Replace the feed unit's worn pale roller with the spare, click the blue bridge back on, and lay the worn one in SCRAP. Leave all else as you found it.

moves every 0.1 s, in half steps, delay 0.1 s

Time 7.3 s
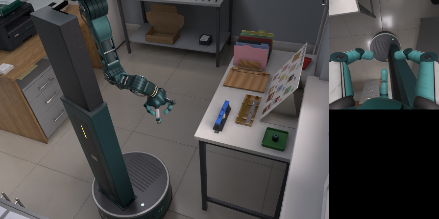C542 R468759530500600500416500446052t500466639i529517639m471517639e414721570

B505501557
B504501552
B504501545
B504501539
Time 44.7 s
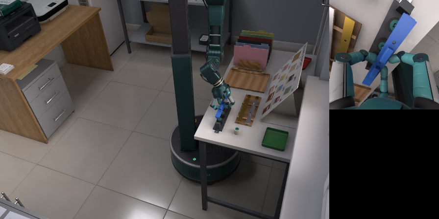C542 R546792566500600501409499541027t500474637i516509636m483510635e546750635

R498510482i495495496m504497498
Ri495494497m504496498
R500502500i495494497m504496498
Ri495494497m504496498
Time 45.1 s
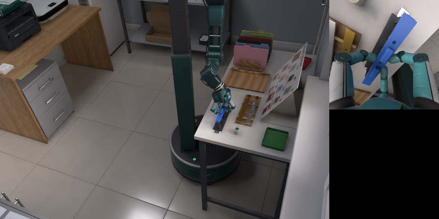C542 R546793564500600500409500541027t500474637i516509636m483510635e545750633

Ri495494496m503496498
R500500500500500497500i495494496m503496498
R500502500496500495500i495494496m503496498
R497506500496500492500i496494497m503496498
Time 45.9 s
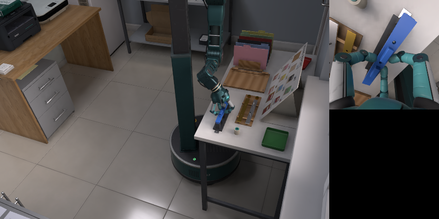C542 R546796563507600496409508541027t500474637i516509636m483510636e545751635

R500510500i496494496m503496497
R500506500501500498500i496494497m503496498
Ri496494497m502496499
Ri496494497m502496499
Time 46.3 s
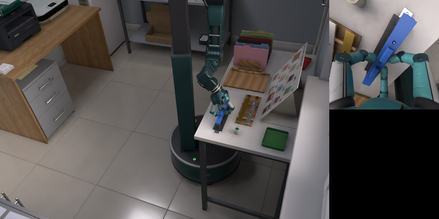C542 R546797563508600496409509541026t500474636i516509635m483510635e545750635

Ri496494498m502496499
Ri497494498m502496499
Rt500504498i498497499m501498499
Rt500500499i499500500m501500500
Rt500499500i501500500m499500500
Rt500499500i501501500m498501500
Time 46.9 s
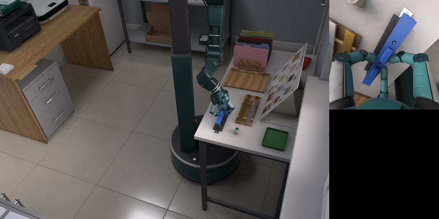C542 R546797563508600496409509541028t500473637i517510636m482510635e545750635

Rt500498500i502501500m498501500
Rt500498500i503502500m497502500
Rt500493501i511506500m491505501
Rt500496500i512507500m491505501
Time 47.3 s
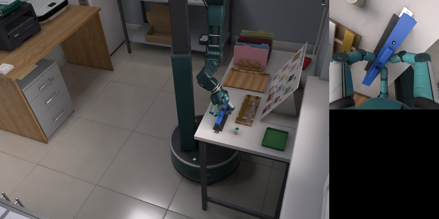C542 R546797563508600496409509541037t500469637i521512636m478513635e545750635

Rt500499500i508504501m494503501
R500500500i502501501
R500496500500500503500
R500488500502500504500
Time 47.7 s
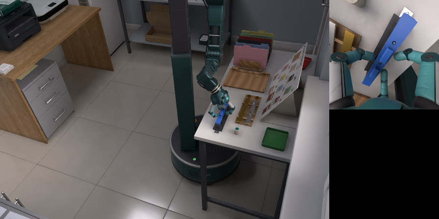C542 R546797563507600496409508541048t500468637i528516637m473516636e545750635

R500476500503498507500
R503464500505498511500
R511466495505500511500
R521476491504500505500
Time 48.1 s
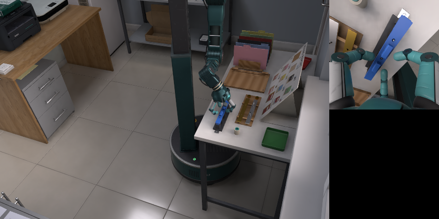C542 R546791563501600499409501541047t500468637i528516637m473516636e545750633

R525490489
R521500491
R513510495500500500500
R506514499
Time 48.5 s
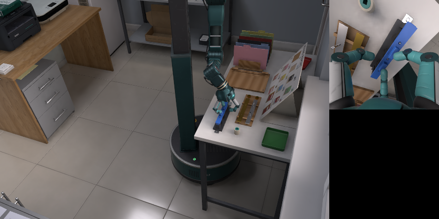C542 R551790561500600500409500541047t500468637i528516637m473516636e546750631

R502518501
R502520501
R502524501
R502526501m500500502
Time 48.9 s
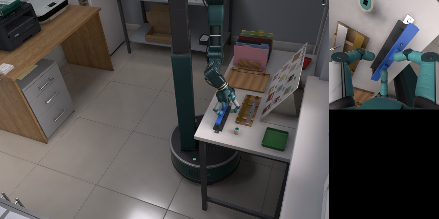C542 R551792561500600499409500541048t500468637i528516634m472516634e546750631

R502526501i500500503m500500503
Ri500500504m500500505
Ri500500505
Rm500500506
Ri500500505
R502520501i500500505m500500506
R502514501i501500505m500500506
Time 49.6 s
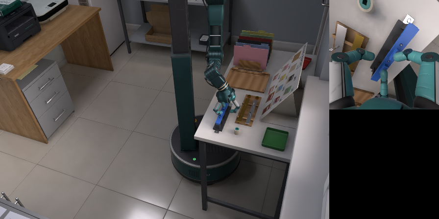C542 R551792561499600499409500541047t500468637i527516635m472516634e546750631

R503502495501498498500i501500505m500500506
R506488487501496498500
R515486464501492498500
R526498435500486500500i500500499m501500500
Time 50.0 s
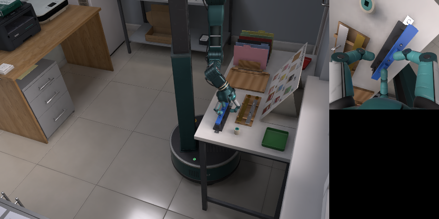C542 R552790559500600500408500539048t500468637i528516640m472516640e546749627

R534512414498480499500i499500497m500500497
R539524403498478499500m500500496
R535526412498480499500i500500498
R525520437498486499500
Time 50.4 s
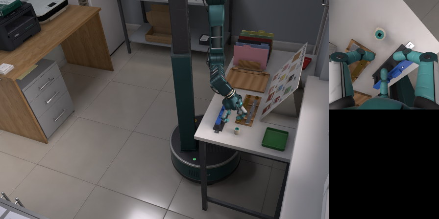C542 R559793541500600501403500526047t500468637i527516637m473516637e546743609

R514510466498492499500
R506504487
hold
hold
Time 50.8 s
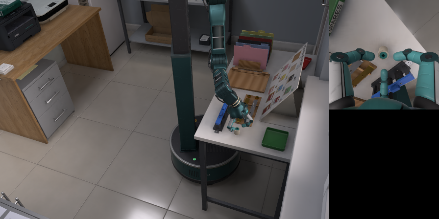C542 R562795535500600500402500521047t500468637i528516636m472516637e547741604

R501510498
R502522497
R501534498
R501540498
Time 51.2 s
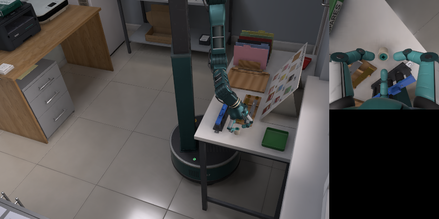C542 R562798534500600500402500521047t500468637i528516636m472516637e547741604

R500532500
R500518500
R500508500
hold
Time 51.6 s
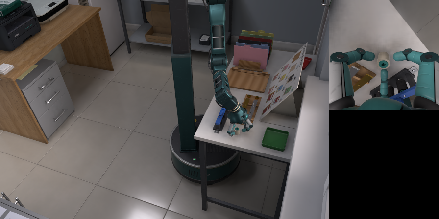C542 R562804534500600500402500521047t500468637i528516636m472516637e547741604

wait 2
Rt500504500i496498500m504497500
hold
Ri496498500m504497500
Rt500505500i496498500m504497500
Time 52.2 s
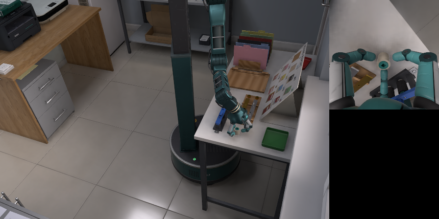C542 R562804534500600500402500521040t500471637i525514636m476514637e547741604

Rt500505500i496498500m504497500
Ri496498500m504497500
Rt500503500i496498500m504497500
Rt500503499i496498500m504497500
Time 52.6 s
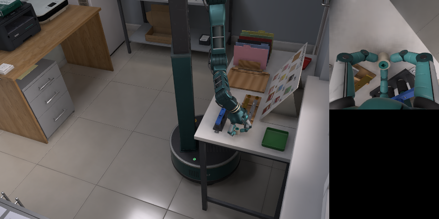C542 R562804534500600500402500521030t500476637i520512636m480511637e547741604

Rt500504499i496498500m505497500
Rt500501499i498499499m502499499
Rt500503497i494497496m506497495
Rt500506495i491495493m509495492
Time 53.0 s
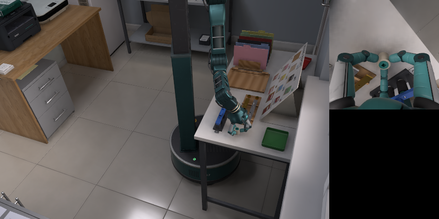C542 R562804534500600500402500521026t500477637i518510637m482510637e547741604

R500498500t500507496i490494493m510494493
R500490500
R504474505
R506458512500498500500t500504498i494496496m506496496
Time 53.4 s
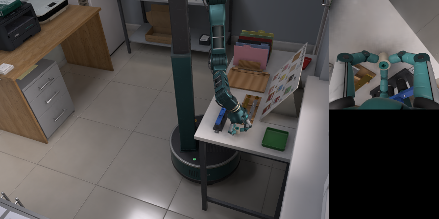C542 R562800535500600500402500521025t500478636i518510636m483510636e547741604

R518446527500496500500
R533442550500494500500
R547446572502492501500t500505497i492495495m508495495
R556454591502492501500t500506497i491495495m509495495
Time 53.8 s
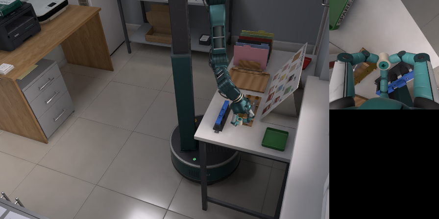C542 R568790544500600499401500517025t500478636i518510636m483510636e549745612

R561462600i491494494
R566468603m509494494
R566472603
R566472603501504498500
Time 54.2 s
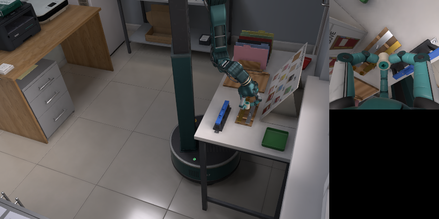C542 R582782565500600499401500515025t500478636i518510635m483510636e552749628

R567472602501506498500
R567472602503506500500
R567470602
R565468602501498498500
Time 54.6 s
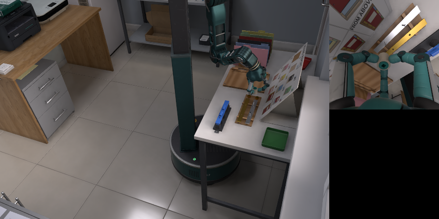C542 R596776587499600500402500519025t500478636i518510635m483510636e551751640

R564468604501492498500
R562468603501484498500
R562466603501478498500
R561466604503472500500
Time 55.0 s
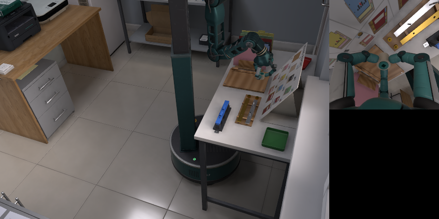C542 R609769609500600499400500508025t500478636i518510635m483510636e550751643

R561466604503466500500
R562468603500464500500
R565470602501462498500
R570474601503458500500
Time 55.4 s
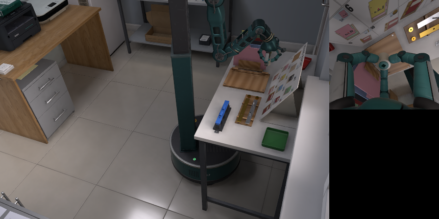C542 R624762634500600499402500480025t500478636i518510635m483510636e559750642

R575482598503456500500
R580490594502456501500
R587500589502456501500
R593510583501456498500
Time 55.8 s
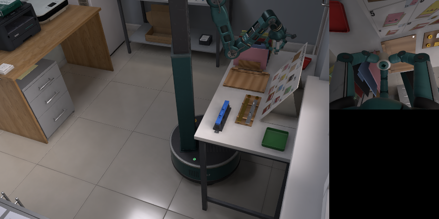C542 R641760653499600499413499450025t500478636i518510635m483510636e575747644

R597522574501456498500
R600534566501458498500
R600548556503462500500
R599562551504466498500
